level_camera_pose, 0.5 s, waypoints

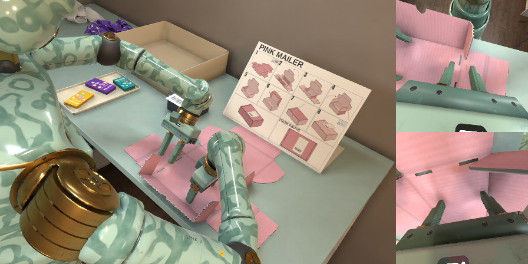R 81 716 632, -19 96 18, -68 0 -73, 84. L -26 687 735, -37 84 -39, -73 0 69, 35. Base. Camera 733, 6 62 78, 99 -10 0
R520679408481596518432500427084 L494672434463584461427500569035 B500500500

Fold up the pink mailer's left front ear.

R520682408481597518432500427084 L494668435470590468427500569035
